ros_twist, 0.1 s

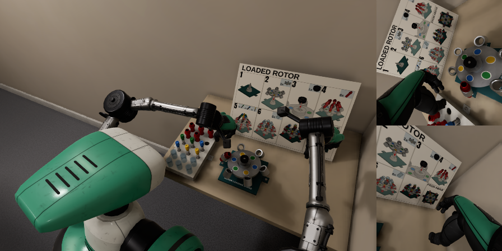R 648 -353 147, 0 -1 -100, 98 -19 0, 59, tips 15 10 124, 24 83 126, 6 84 125, -10 40 66, -21 39 59. L 568 -54 85, -1 31 -95, -92 36 13, 21, tips 14 -29 124, 24 -64 125, 6 -65 125, -10 -40 64, -22 -40 58. Base. Camera 85 -391 806, 47 49 -73, 62 -78 -12

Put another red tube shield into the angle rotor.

right_twist: {linear: {x: 0.000, y: 0.000, z: 0.000}, angular: {x: 0.00, y: 0.00, z: 0.00}}
right_gripper: {position: 0.059}
right_thumb: {thumb_x: 0.000, thumb_y: 0.000, thumb_z: 0.000}
right_index: {index_x: 0.000, index_y: 0.000, index_z: 0.000}
right_middle: {middle_x: 0.000, middle_y: 0.000, middle_z: 0.000}
right_ring: {ring_x: 0.000, ring_y: 0.000, ring_z: 0.000}
right_little: {little_x: 0.000, little_y: 0.000, little_z: 0.000}
left_twist: {linear: {x: 0.060, y: 0.151, z: -0.003}, angular: {x: -0.58, y: 0.07, z: -0.40}}
left_gripper: {position: 0.020}
left_thumb: {thumb_x: 0.000, thumb_y: 0.000, thumb_z: 0.000}
left_index: {index_x: 0.000, index_y: 0.000, index_z: 0.000}
left_middle: {middle_x: 0.000, middle_y: 0.000, middle_z: 0.000}
left_ring: {ring_x: 0.000, ring_y: 0.000, ring_z: 0.000}
left_little: {little_x: 0.000, little_y: 0.000, little_z: 0.000}
cmd_vel: {linear: {x: 0.000, y: 0.000}, angular: {z: 0.00}}
